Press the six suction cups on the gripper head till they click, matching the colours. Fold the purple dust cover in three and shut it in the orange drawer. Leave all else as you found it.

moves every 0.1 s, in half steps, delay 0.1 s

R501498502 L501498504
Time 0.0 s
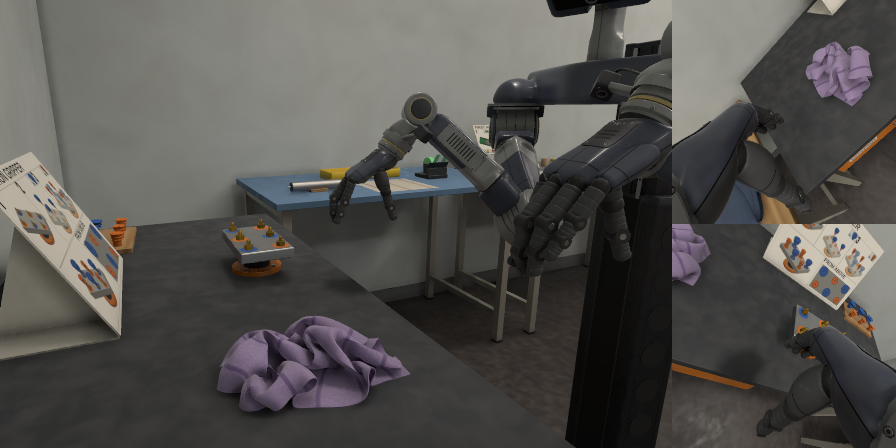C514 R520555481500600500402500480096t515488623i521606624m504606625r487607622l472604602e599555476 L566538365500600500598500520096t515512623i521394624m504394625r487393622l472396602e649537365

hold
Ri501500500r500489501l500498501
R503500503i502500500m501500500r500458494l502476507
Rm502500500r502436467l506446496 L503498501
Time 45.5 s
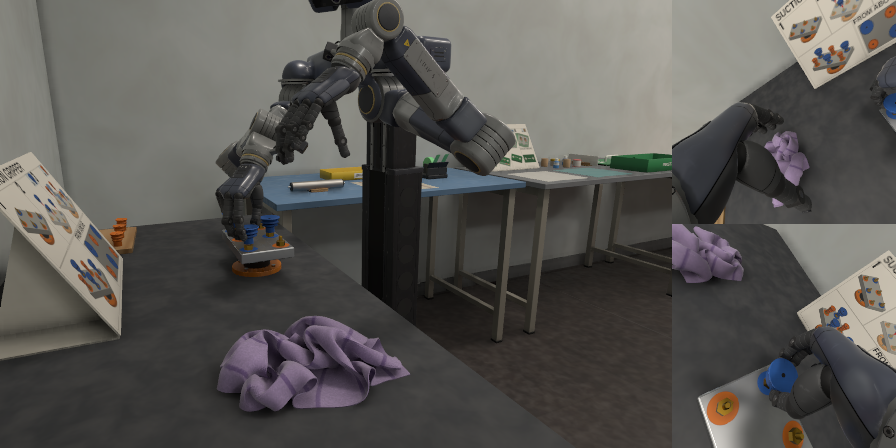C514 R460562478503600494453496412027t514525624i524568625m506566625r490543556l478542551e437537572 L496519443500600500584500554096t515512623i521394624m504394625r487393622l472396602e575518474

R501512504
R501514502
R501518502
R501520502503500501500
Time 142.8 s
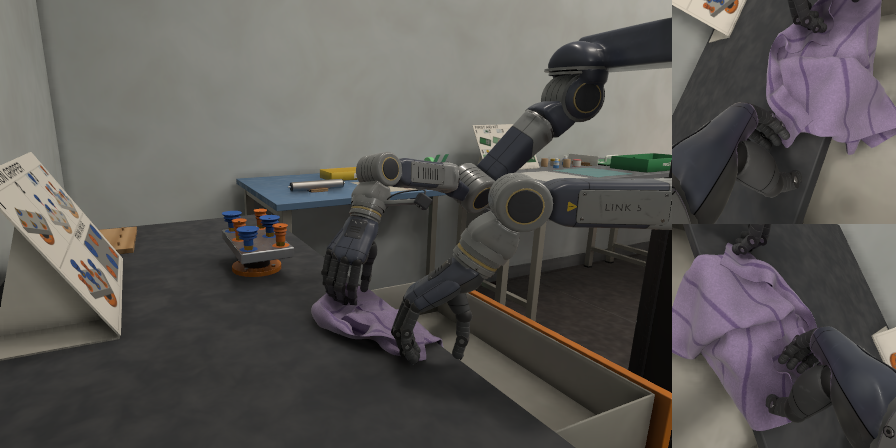C514 R514585453498599512454509412044t515517624i521576625m504576625r487577621l473579609e584547519 L541584399508599491597490476044t515483625i521424625m504424626r488423622l473421609e637532379

R480504526i500501500 L502500452
R482504526 L502500452
R482504526i500501500 L502500452
R481504524 L500500453
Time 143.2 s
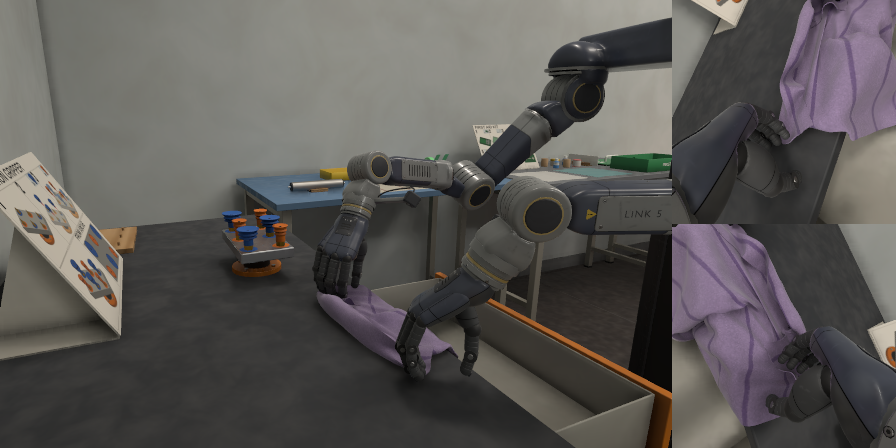C514 R510585458498599511454509412044t515517624i521576625m504576625r487577621l473579609e583545520 L541584389509599491597489476044t515483625i521423625m504424626r488423622l473421609e638531377

R483504523 L501500457m500500499
R486504520 L502500463
R489504517 L502498476i500501500
L500498489
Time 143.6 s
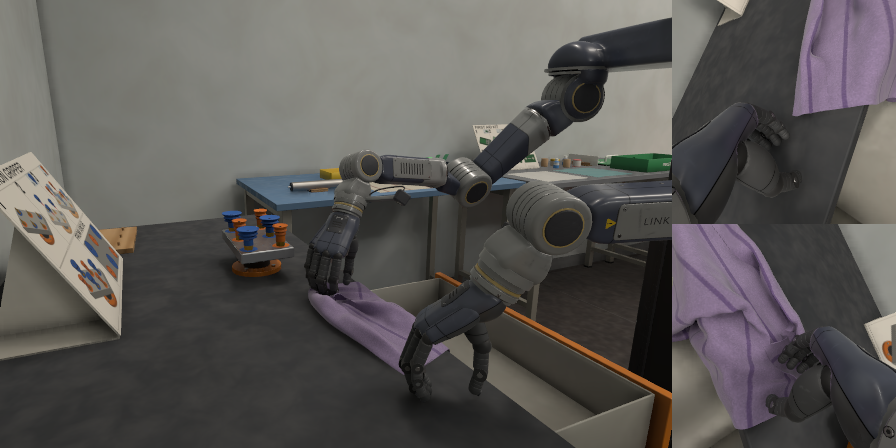C514 R506585461498599512454509412044t515517624i521577625m504576625r487577621l473579609e581544520 L541585379509599491597489476044t515483625i521423625m504424625r488423622l473421609e638530377

L501498497
hold
Ri499500500
hold
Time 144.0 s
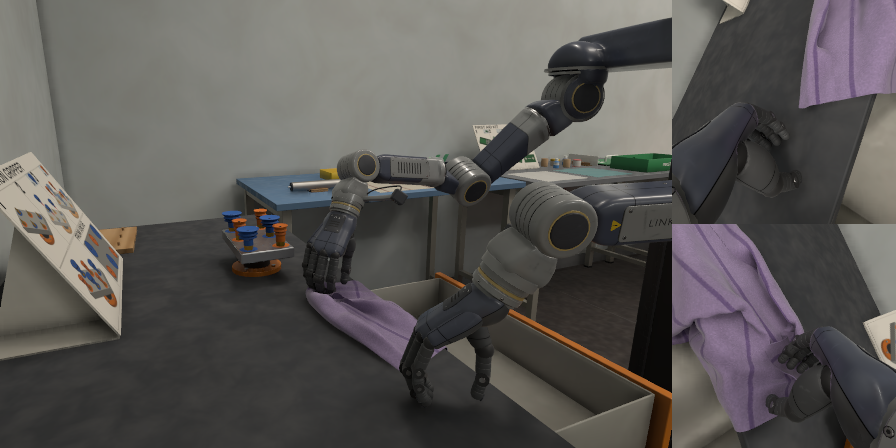C514 R505585462498599512453509412044t515517624i521576625m504576625r487577621l473579609e581543521 L541585377509599491597489476044t515483625i521424625m504424625r488423622l473421609e638530377

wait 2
L501478504t500498499i500501500r500504500l500504500
L500458506500498500500t501492499i500504500m500501500
L496458512501488502500t500496500i500503500m500503500
L492472520501476504500t500495500i500503500m500501500
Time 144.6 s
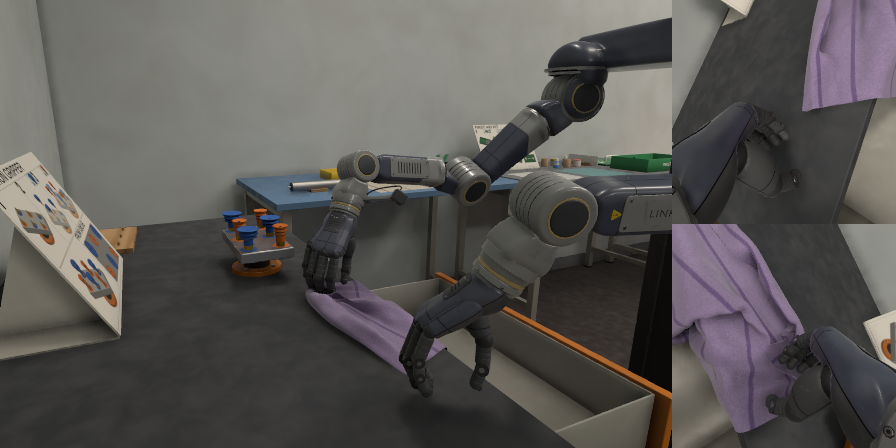C514 R505585462498599512453509412044t515517624i521576625m504576625r487577621l473579609e581543521 L540580378509599491597489477041t515480624i521425625m504424625r488426622l473424609e638528376

L492486524499468504500t501488498i500507499m500504500
L491494527499466504500t500501500i500501500m500502500
Ri501500500 L489498529502466506500i500499500
L489500529502466506500
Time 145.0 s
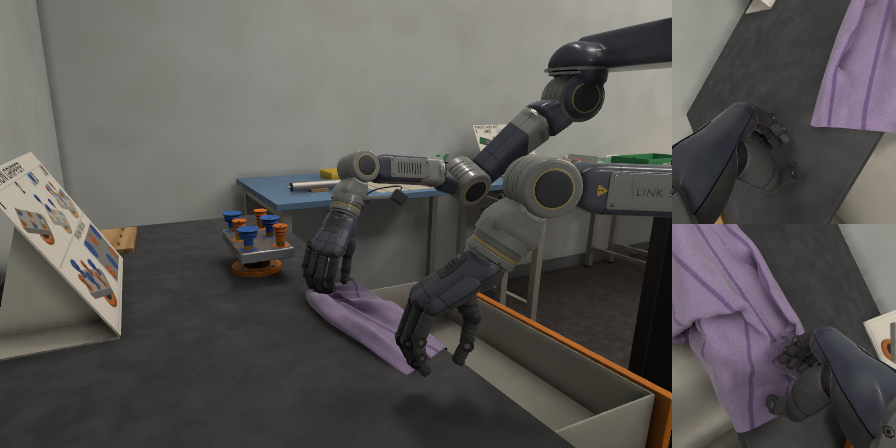C514 R505585462498599512453509412044t515517624i520576625m504576625r487577621l473579609e581543521 L538576383507599493600492499027t516471623i521431625m504428625r488427622l473425609e638528376

L489500528500466506500e483496512
L489498528499466504500
L489496529501466504500t500501500
L489498529502464506500
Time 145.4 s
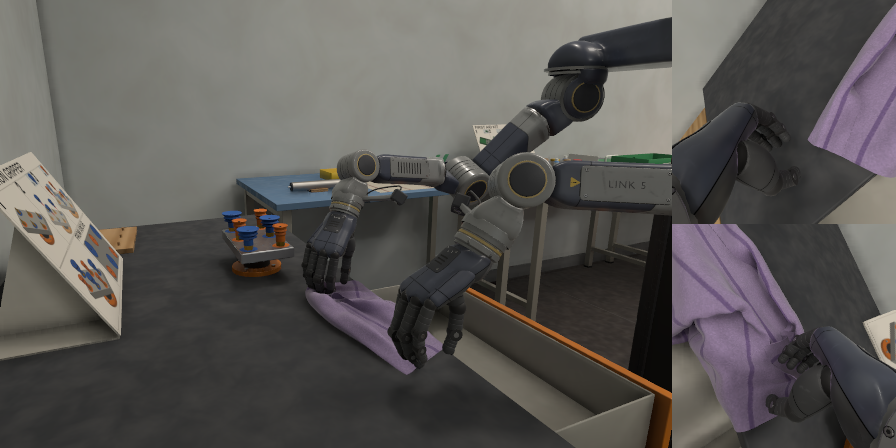C514 R505585463498599512453509412044t515517624i521576625m504576625r487577621l473579609e581543521 L535576389505600495597496524035t515478624i521428625m504428625r488427622l473425609e635528379

L489500528500464506500
L489500528499466504500
L491500527501466504500
L491500527502466506500
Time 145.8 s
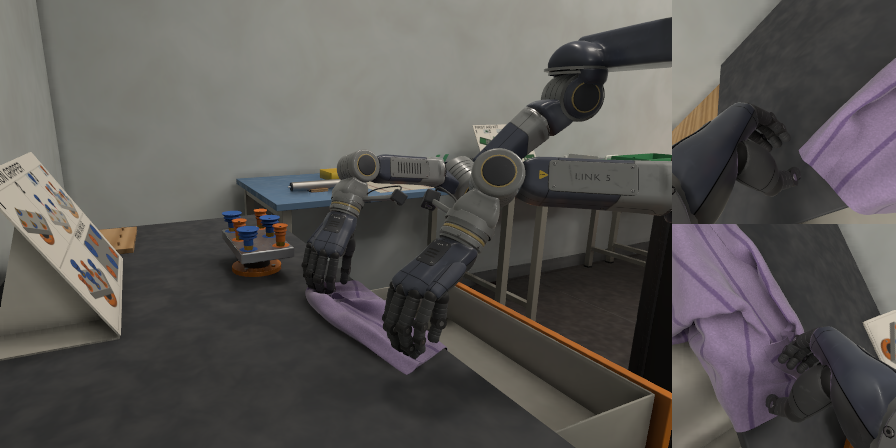C514 R505585463498599512453509412044t515517624i521576625m504576625r487577621l473579609e581543521 L532577395502600497587500549036t515479624i521428625m504428625r488427622l473425609e630529384

Ri499500500 L492502524500466506500
L493508522499468504500
L495520517501480502500
L498530511500492500500
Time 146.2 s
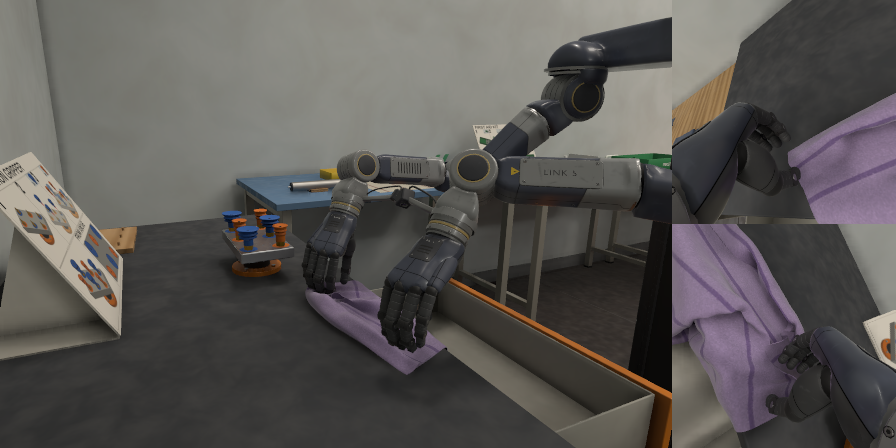C514 R505585463498599512453509412044t515517624i521576625m504576625r487577621l473579609e581543521 L530577400499600498572502569036t515479624i521428625m504428625r488427622l473425609e625529392

L499530504e495502510
L503522501
Ri500500501 L502510499
hold
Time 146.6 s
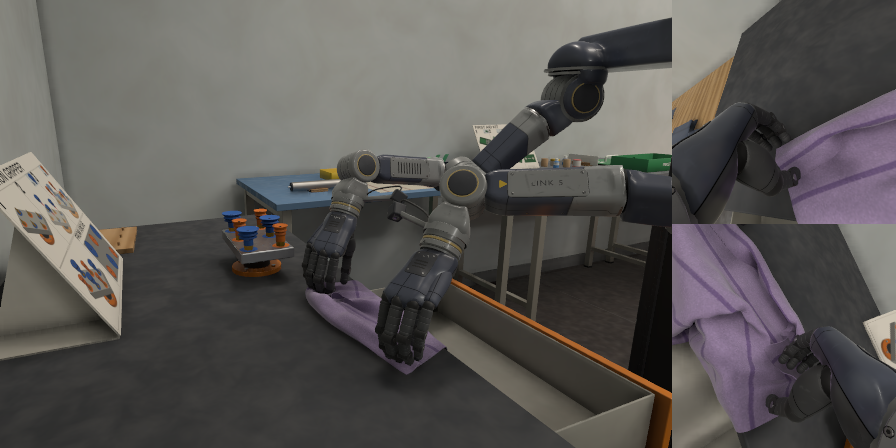C514 R505585463498599512453509412044t515517624i520576625m504576625r487577621l473579609e581543521 L529583401499600498569502572036t515479624i521428625m504428625r488427622l473425609e623530394

Ri501500501 L503500501
hold
hold
L502502499
L502504499
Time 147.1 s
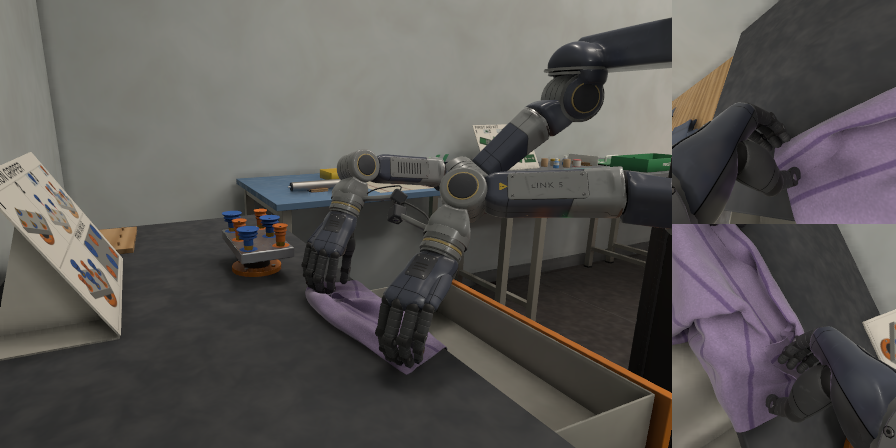C514 R505585463498599511453509412044t515517624i521576626m504576625r487577621l473579609e581543521 L529584401499600498569502572036t515479624i521428625m504428625r488427622l473425609e624530394

Ri500501499 L503506501
Lt500496500i500504500m500503500r500505500l500505500
Lt500495500m500504500r500506500
L502502499i500505500m500504500r500506500l500505500
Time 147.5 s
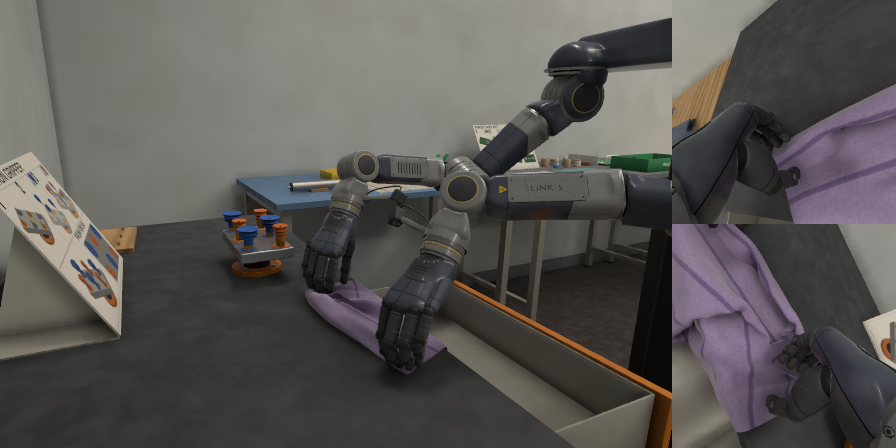C514 R505585463498599512453509412044t515517624i521576625m504576625r487577621l473579609e581543521 L529585401499600498569502572033t515477624i521430625m504429625r488429622l472427609e624530394

L502504499t500496500i500505500m500504500r500506500l500505500
L502506499t500496500i500505500m500504500r500506500l500505500
Li500505500m500504500r500506500l500505500
L502508499t501496500i500505500m500504500r500506500l500505500
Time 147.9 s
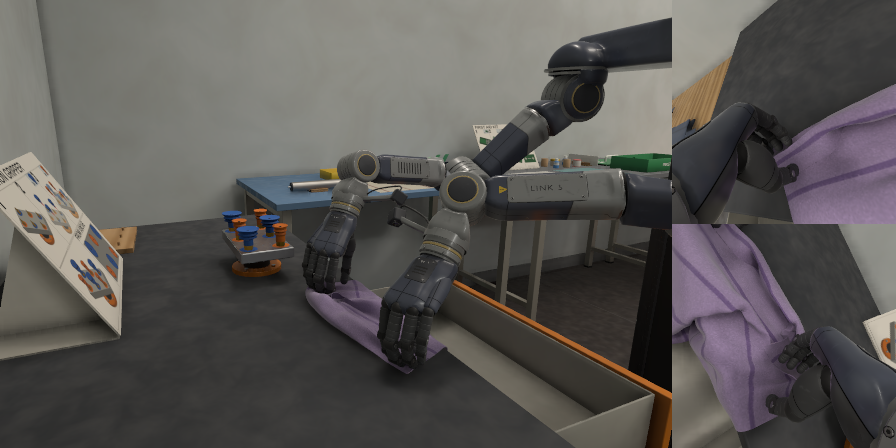C514 R505585463498599512453509412044t515517624i521577625m504576625r487577621l473579609e581543521 L529585401499600498570502572024t514473624i521435625m504434625r488437622l472434609e624530395

Ri500499501 Lt501495500i500505500m500504500r500506500l500505500
Li500505500m500504500r500506500l500505500
Lt501495500i500505500m500504500r500506499l500505500
Lt501494500i500506500m500504501r500506499l500505500
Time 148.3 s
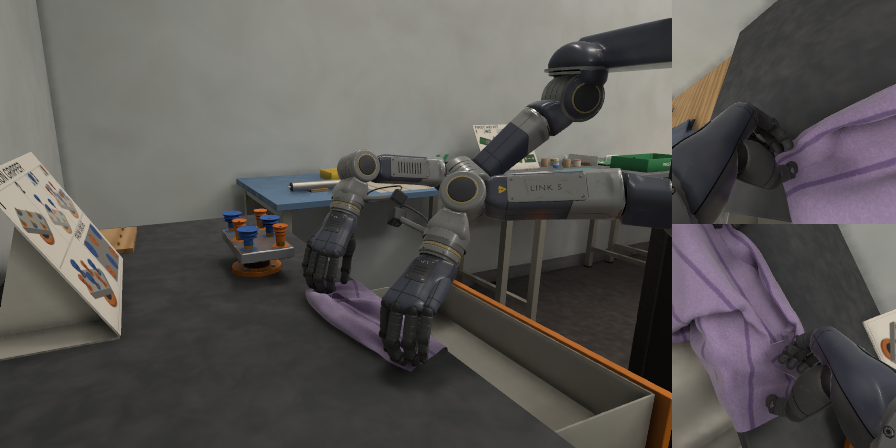C514 R505585463498599512453509412044t515517624i521576626m504576625r487577621l473579609e581543520 L529585401499600498570502572016t514470625i521441626m504439625r487444622l472440609e623530395

Lt501494500i500506500m500504501r500506500l500505500
Lt501494500i500507500m500505500r500505500l500505500
Lt501493500i500507499m500506500r500504500l500505500
Lt501492499i500508498m500506499l501505500
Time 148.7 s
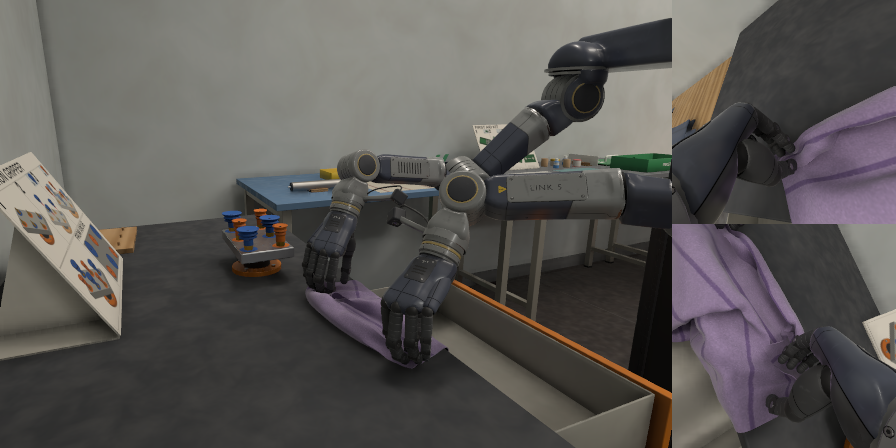C514 R505585463498599511453509412044t515517624i521576626m504576625r487577621l473579609e581543520 L529585401499600498570502572006t514466625i521447626m504444626r487451622l472446609e623530395

Lt501492499m500505500l501505500
Lt501497499m500506500
hold
Lt501490497i499504498m500502498
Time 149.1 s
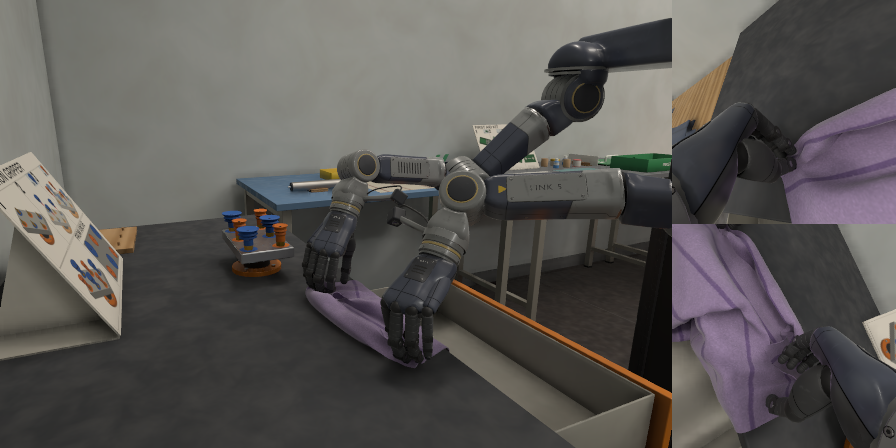C514 R505585463498599511453509412044t515517624i521576626m504576625r487577621l473579609e581543520 L529585401499600498570503572001t514466626i522450625m504449626r487453622l473451609e623530395

Ri500500499 Lt502481494i499508497m500503497
Lt503473490i498512495m500504496
Lt504473490m500506497
Li498513494
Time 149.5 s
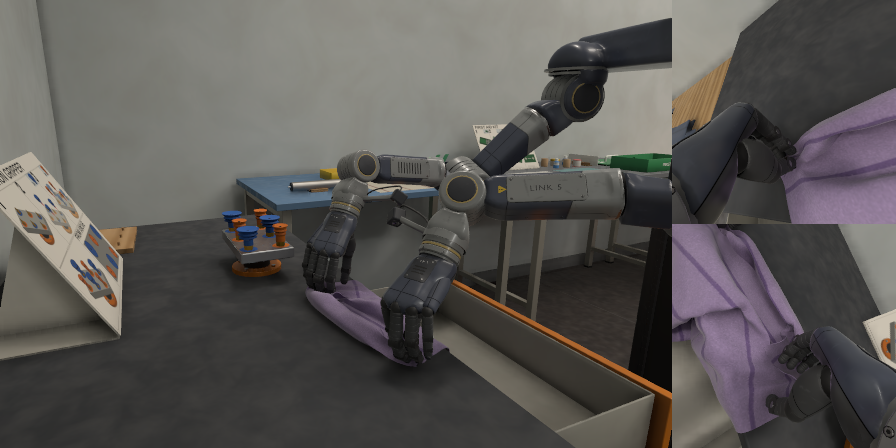C514 R505585463498599512453509412044t515517624i521576625m504576625r487577621l473579609e581543520 L529585401499600498570503572000t513464625i520450625m504449625r487453622l473451609e623530395

L506508498
hold
Ri500500501 Lt505474490
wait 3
R503486503 L506490498
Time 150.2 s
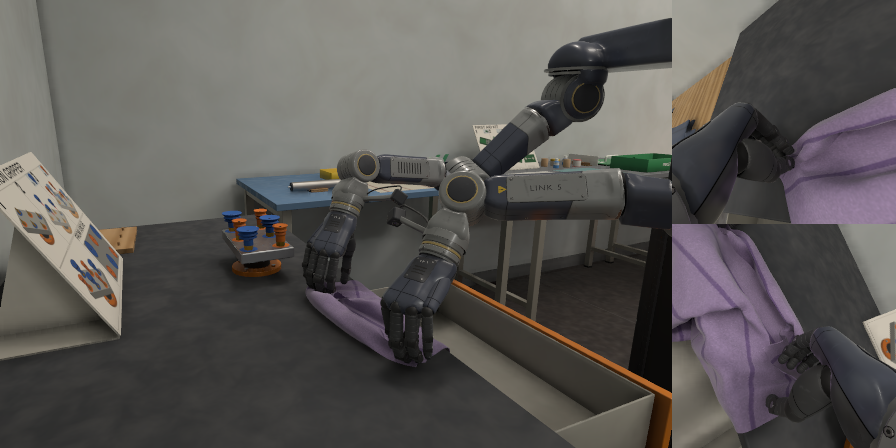C514 R505585463498599512453509412044t515517624i521576625m504576625r487577621l473579609e581543521 L529585402498600498570503572000t512463625i518449626m503448625r487453622l473451609e623530395

R501468504 L506474498500500500500
R500456500500508500500 L505462496501502502500
R501458497498516501500 L506460494500506500500
R503468497494524502500 L507470491502510499500
